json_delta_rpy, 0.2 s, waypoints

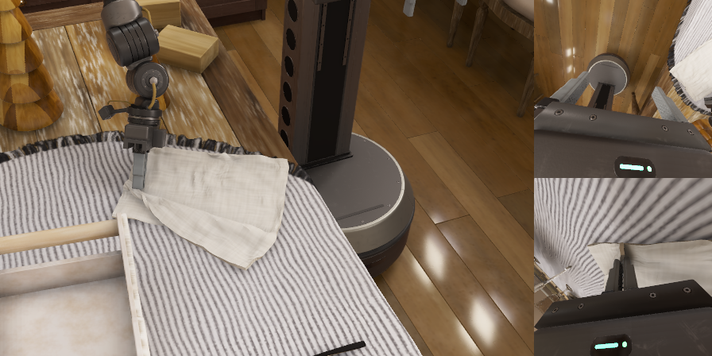R 376 -680 23, 47 -29 -83, -72 42 -56, 4. L 448 -90 352, 0 0 -100, 0 -100 0, 110. Camera 1446 -900 1037, -66 31 -68, 40 92 3

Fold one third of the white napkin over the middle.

{"right": {"position": {"x": -3.3, "y": 2.1, "z": -0.3}, "grip": 0.16}, "left": {"position": {"x": -0.2, "y": 0.1, "z": 0.1}}}
